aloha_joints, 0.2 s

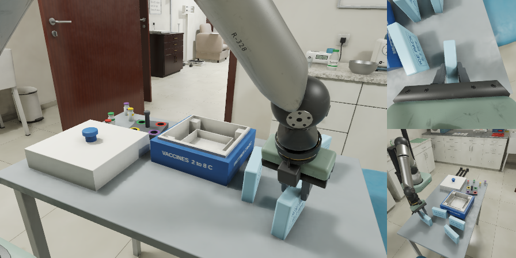R joints 46 30 -5 109 40 26 -69, 446 -398 879, 40 -11 -91, -25 -97 1, 28. Torso joints 467. Camera -23 -378 1190, 84 37 -40, 41 -91 3
[0.798, 0.527, -0.090, 1.894, 0.698, 0.454, -1.212, 0.25, 0.467]

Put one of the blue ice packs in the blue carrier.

[0.799, 0.527, -0.090, 1.894, 0.698, 0.455, -1.212, 0.00, 0.467]
